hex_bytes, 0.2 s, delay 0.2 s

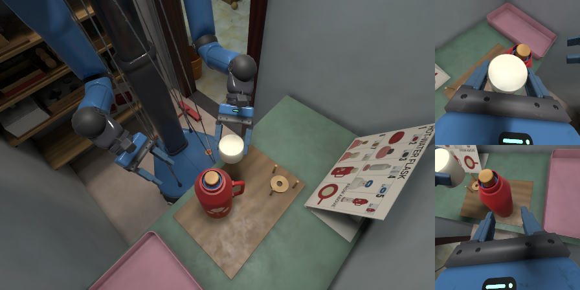R -190 557 241, 64 71 -30, -42 0 -91, 56. L 8 544 306, -17 62 -77, -98 0 21, 74. Base. Camera 867, -5 86 50, 100 6 0

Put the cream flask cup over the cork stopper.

80080080080080080066A90489A9477E580E806508800800800
